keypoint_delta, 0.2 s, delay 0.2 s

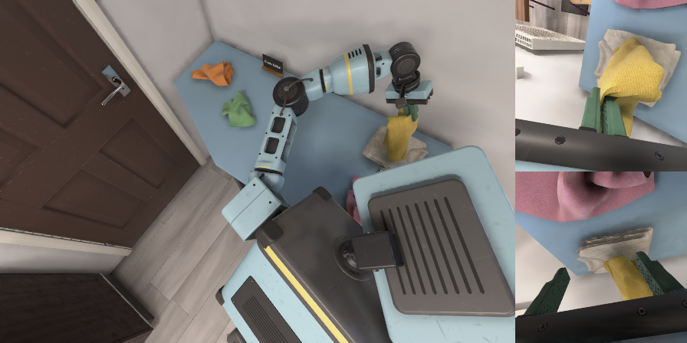R 370 790 285, 35 81 47, -80 0 59, 90. L 423 701 462, 43 85 -31, -68 53 50, 5. Base. Camera 1746, -10 92 38, 99 10 0

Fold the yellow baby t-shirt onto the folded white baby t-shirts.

R500500500 L543474467476513518485515512 B500500500
